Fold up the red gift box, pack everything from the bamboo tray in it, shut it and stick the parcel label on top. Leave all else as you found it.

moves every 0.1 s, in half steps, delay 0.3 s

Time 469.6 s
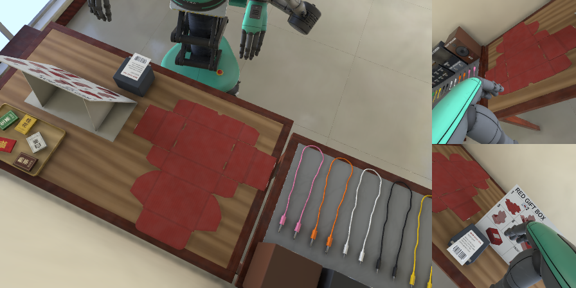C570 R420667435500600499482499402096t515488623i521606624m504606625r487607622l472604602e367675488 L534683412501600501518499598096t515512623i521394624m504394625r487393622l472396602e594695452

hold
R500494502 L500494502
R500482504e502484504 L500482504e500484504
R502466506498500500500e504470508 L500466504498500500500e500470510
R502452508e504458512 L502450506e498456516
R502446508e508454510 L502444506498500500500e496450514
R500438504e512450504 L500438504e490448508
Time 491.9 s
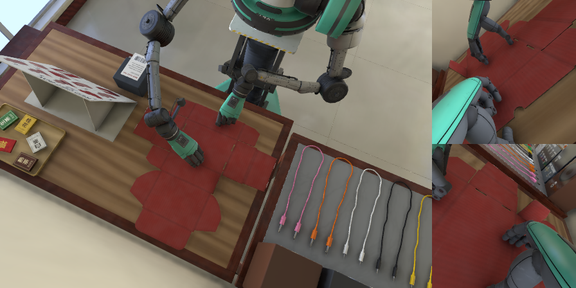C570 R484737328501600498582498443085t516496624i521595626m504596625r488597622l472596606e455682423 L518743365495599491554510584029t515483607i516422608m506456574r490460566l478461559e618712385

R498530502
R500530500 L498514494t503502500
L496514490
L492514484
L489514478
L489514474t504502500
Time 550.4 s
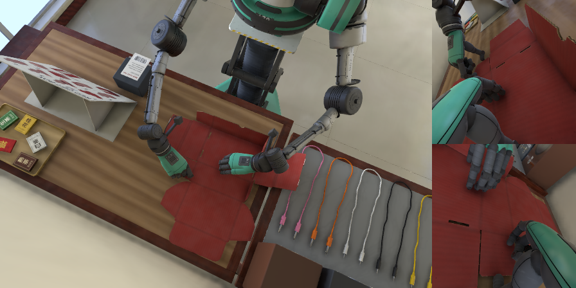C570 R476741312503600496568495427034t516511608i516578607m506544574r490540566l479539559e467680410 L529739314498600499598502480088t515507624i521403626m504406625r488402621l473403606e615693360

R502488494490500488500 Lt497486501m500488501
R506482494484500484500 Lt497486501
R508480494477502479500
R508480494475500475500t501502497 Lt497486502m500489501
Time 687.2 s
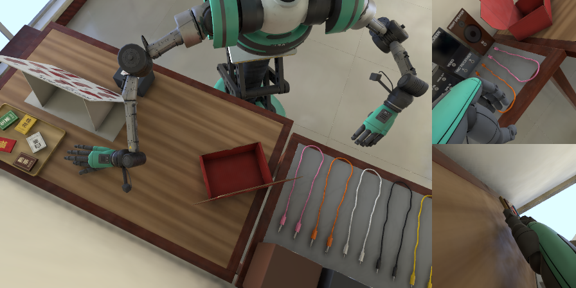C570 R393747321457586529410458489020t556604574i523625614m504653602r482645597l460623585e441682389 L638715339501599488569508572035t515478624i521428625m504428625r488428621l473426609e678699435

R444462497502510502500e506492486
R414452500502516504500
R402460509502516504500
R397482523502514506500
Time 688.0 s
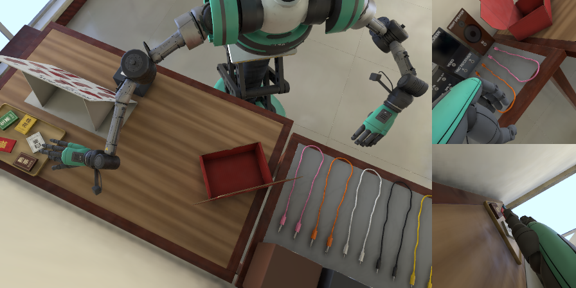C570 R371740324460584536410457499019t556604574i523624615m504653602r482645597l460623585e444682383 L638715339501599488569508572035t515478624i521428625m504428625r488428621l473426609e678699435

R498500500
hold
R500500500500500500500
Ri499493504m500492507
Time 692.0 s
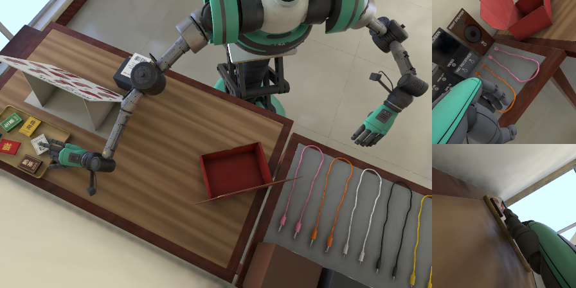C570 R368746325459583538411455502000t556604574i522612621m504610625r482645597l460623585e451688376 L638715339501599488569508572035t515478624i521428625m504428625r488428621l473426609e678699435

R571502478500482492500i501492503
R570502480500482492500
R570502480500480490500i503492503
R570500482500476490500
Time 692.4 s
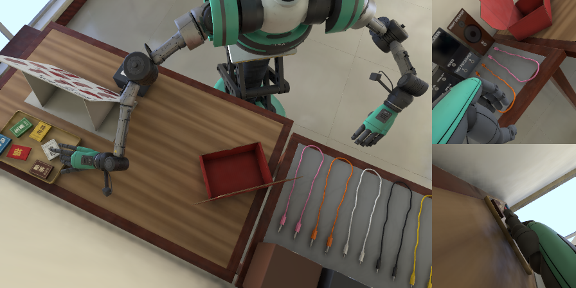C570 R381745320457584532410456494000t556604574i521611622m504610625r482645597l460623585e444685384 L638715339501599488569508572035t515478624i521428625m504428625r488428621l473426609e678699435

R570500484500472488500i504492503
R568500486502468488500
R566500486502466488500i504492503
R566500486504466488500i503492503
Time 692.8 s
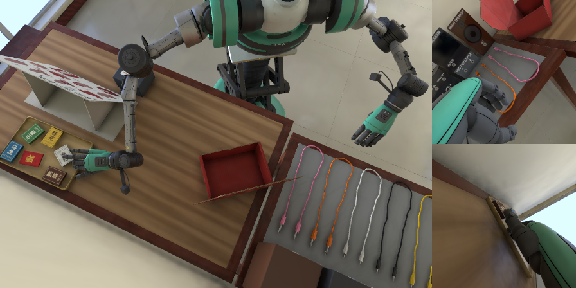C570 R393745317456586525410460481000t556604574i522611622m504610625r482645597l460623585e441681388 L638715339501599488569508572035t515478624i521428625m504428625r488428621l473426609e678699435

R566500486504466486500i502492503
R564502488504466486500i501492503
R564502488502464486500i500492503
R560502488502466488500i500492503
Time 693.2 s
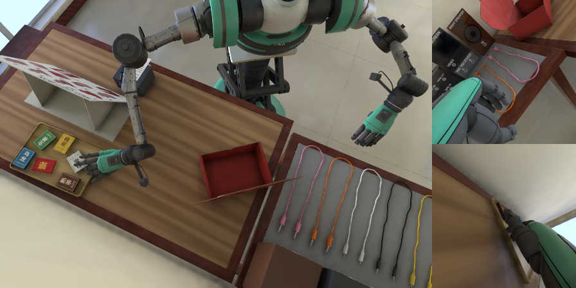C570 R404744314456588517414464465000t556604574i523611622m504610625r482645597l460623585e437675393 L638715339501599488569508572035t515478624i521428625m504428625r488428621l473426609e678699435

R542502493502478492500
R520506497504490494500i502492503
Ri504492503
Ri505492503
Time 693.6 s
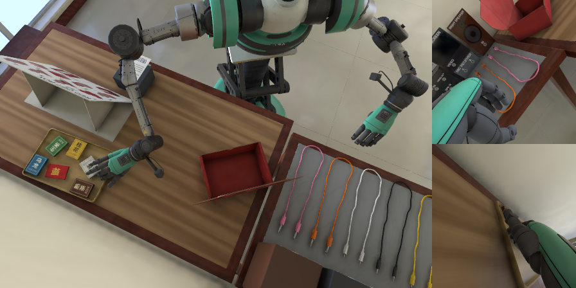C570 R417743311460591507423470444000t556604574i520610622m504610625r482645597l460623585e435670397 L638715339501599488569508572035t515478624i521428625m504428625r488428621l473426609e678699435

R504506502502498498500i507492503
Ri508493503
hold
R516508498504490496500i506494502
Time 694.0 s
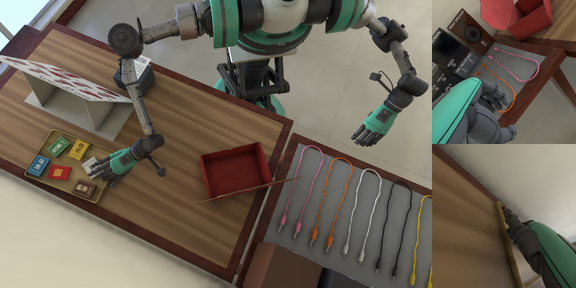C570 R418742311460592507423471443000t556604574i521609623m504610625r482645597l460623585e435669397 L638715339501599488569508572035t515478624i521428625m504428625r488428621l473426609e678699435

R536506493508474494500i504496501
R552504489510462492500i502500500
R560502488510458492500i499499501
R558500489510458492500i497494502
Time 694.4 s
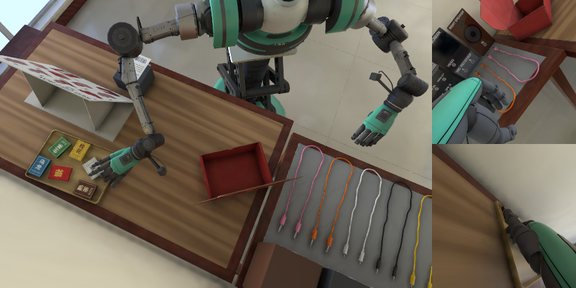C570 R419742311460592506425471441000t556604574i524610623m504610625r482645597l460623585e435668397 L638715339501599488569508572035t515478624i521428625m504428625r488428621l473426609e678699435

R556500487510456492500i496492503m501500500
R554500485510456492500i498495502m501500499
R554500485510458492500i503499501
R554500483510458492500i509504499
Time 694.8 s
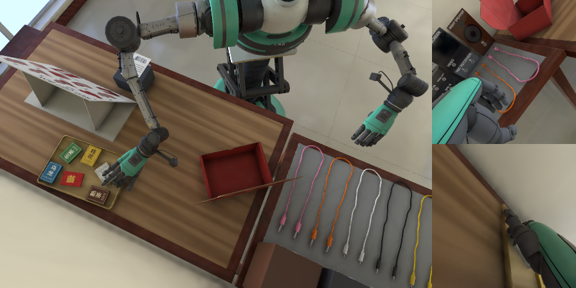C570 R429741308463593500443477421000t556604574i519610623m504610625r482645597l460623585e434664399 L638715339501599488569508572035t515478624i521428625m504428625r488428621l473426609e678699435

R554500481508460492500i511506498
R553500479508462494500i512507497m500500501
R555502479508464496500i512506496m499499502
R555502477506466496500m499497502
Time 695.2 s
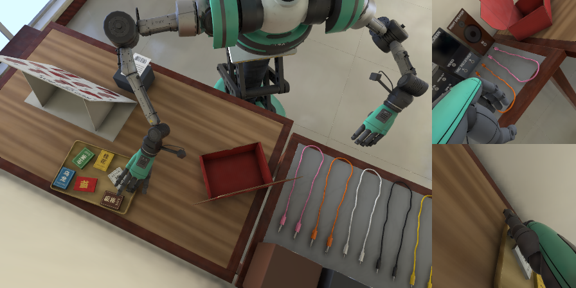C570 R439740304467594495466483408000t556604574i519610622m504610624r482645597l460623585e434661401 L638715339501599488569508572035t515478624i521428625m504428625r488428621l473426609e678699435

R557502475506466498500i504502498m499494503
R557504475506468498500i499503499m499493502
R557504473506468498500i494504498m500493501
R557506473506468498500i491503498m502495500
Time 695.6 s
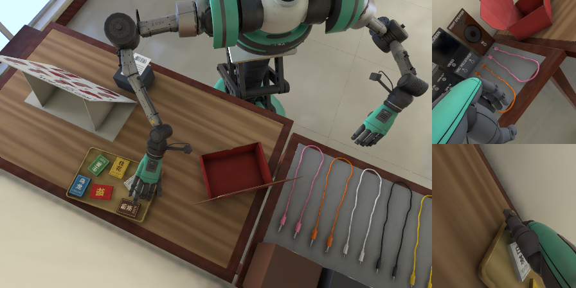C570 R449740300470595491487486402000t556604574i527614621m504611625r482645597l460623585e434662400 L638715339501599488569508572035t515478624i521428625m504428625r488428621l473426609e678699435

R555504473508468498500i491499500m505497499
R545506479506474498500i495494502m508501498
R528506487i503492503m510504498
R510506498504494500500i510492504m511507498
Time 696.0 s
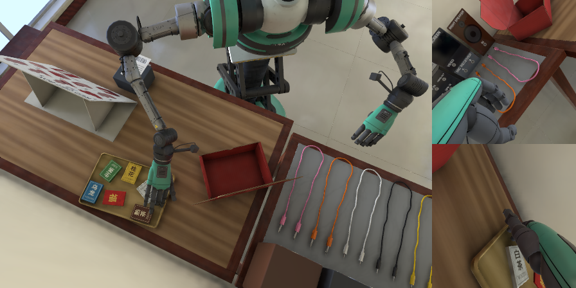C570 R459739294472595487507489401000t556604574i518615620m501606626r482645597l460623585e435667397 L638715339501599488569508572035t515478624i521428625m504428625r488428621l473426609e678699435

Ri510496502m509508499
Ri506501500m504505501
Ri503503499m496501502
Ri502501500m493497502
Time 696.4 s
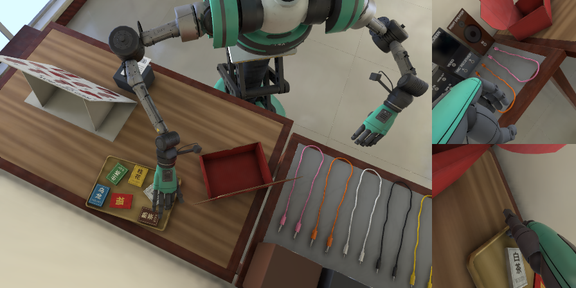C570 R463739291474595486515490402000t556604574i520609623m510610623r482645597l460623585e436671395 L638715339501599488569508572035t515478624i521428625m504428625r488428621l473426609e678699435

R502494502504500500500i501500500m493495501
R500472502504502498500i502502499m492491500
R496456500502508496500i502503499m496494500
R492452498500514496500i500503499m500499500
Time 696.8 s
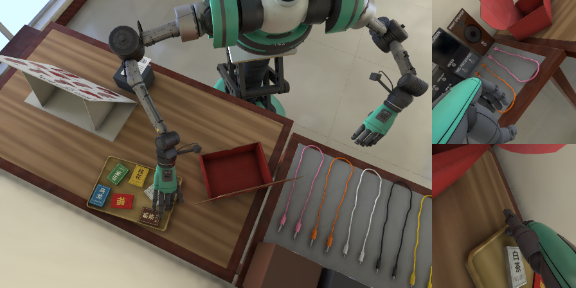C570 R463739292474596486515490402000t556604574i522610623m506613625r482645597l460623585e436670395 L638715339501599488569508572035t515478624i521428625m504428625r488428621l473426609e678699435

R492464498500522494500i499501499m503503500
R492474494500528492500i498500500
R492480492500534490500i499500500
R490482490500536490500
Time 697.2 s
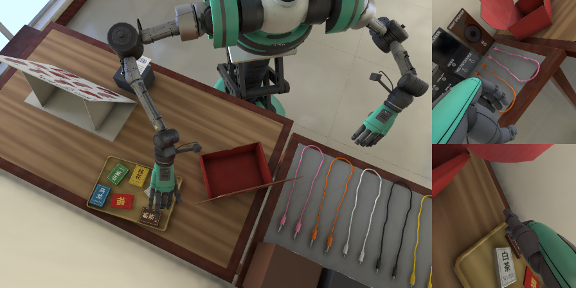C570 R463731292476596489508491401000t556604574i523612622m502607625r482645597l460623585e436668396 L638715339501599488569508572035t515478624i521428625m504428625r488428621l473426609e678699435

R490484492500536488500e508512482
R488484492500536490500e508508482
R490484492500536490500
R490484492500536490500
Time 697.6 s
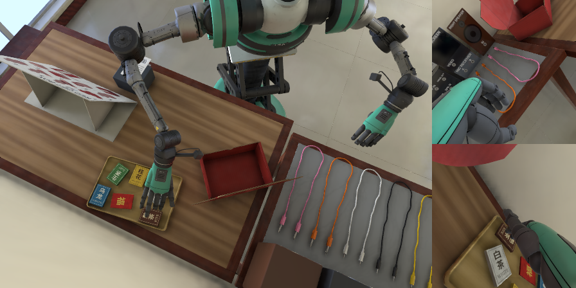C570 R461727290481598494484491402000t556604574i522612622m504609625r482645597l460623585e436670394 L638715339501599488569508572035t515478624i521428625m504428625r488428621l473426609e678699435

R488484492500538488500
R488484492500538490500
R488484492500536490500
R488484492500536490500
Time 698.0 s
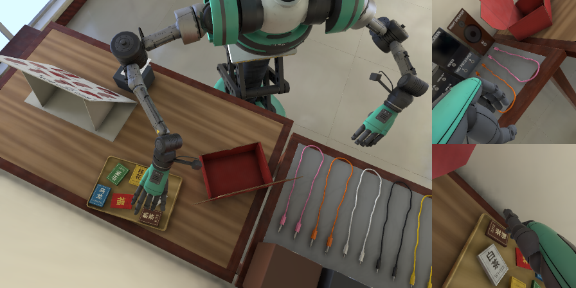C570 R459724289488599498460493409000t556604574i522612622m504609625r482645597l460623585e438672391 L638715339501599488569508572035t515478624i521428625m504428625r488428621l473426609e678699435

R488484494500536490500
R488484494500536490500
R490488496500526492500
R496496498500514496500
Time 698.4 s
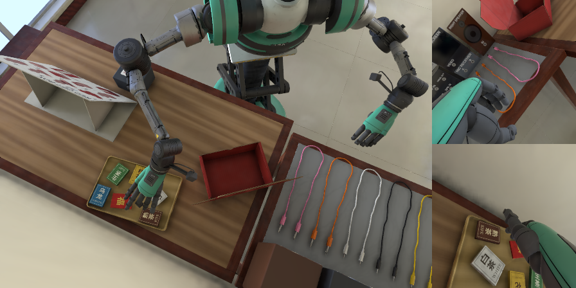C570 R457722288494600500440496420000t556604574i522612622m504609625r482645597l460623585e440675387 L638715339501599488569508572035t515478624i521428625m504428625r488428621l473426609e678699435

hold
hold
hold
Rt504497501i500499500
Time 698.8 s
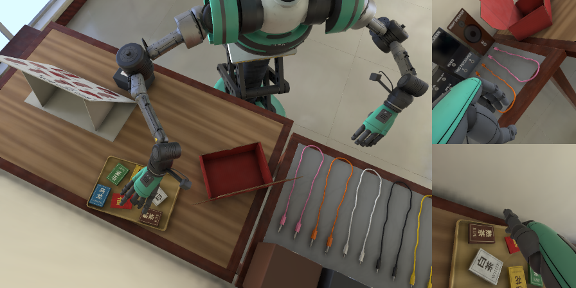C570 R455720287500600500426500433000t556604574i522612622m504609625r482645597l460623585e442677384 L638715339501599488569508572035t515478624i521428625m504428625r488428621l473426609e678699435

Rt520478513i500498501r501497503
Rt520449532i499496502m500499501r502488512l502497505
Rt497422544i499495502m500498500r503480516l506490511
Rt452410538m500497501r504475517l509487513
Rt446432520m500498500r503475513l508488511
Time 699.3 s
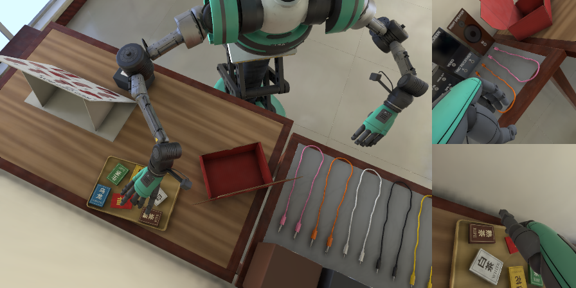C570 R456720287500600500426500433002t567593582i522611622m504609625r483643599l460623585e442677384 L638715339501599488569508572035t515478624i521428625m504428625r488428621l473426609e678699435

Rt457461503l505493506
Rt481483497r501490504l503495504
Rt491493498l502496503
hold
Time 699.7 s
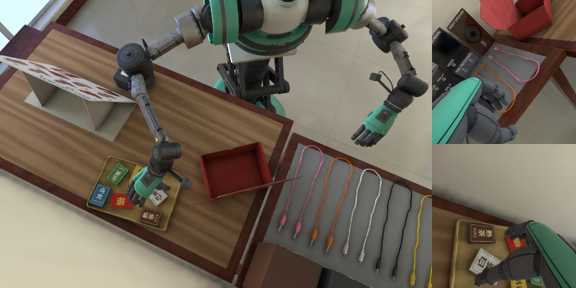C570 R456720287500600500426500433092t529499626i521606624m504607625r487614619l470610598e442677384 L638715339501599488569508572035t515478624i521428625m504428625r488428621l473426609e678699435

Rr500499500
R500502500t499504501i500491501m500495500r500494500l500496502
R498510500t499510501i500485501m500489500r500489500l500492504
R498518500t499511501i500485501m500488500r500488500l500492504
R500522500t500513500i500488500m500488500r500488500
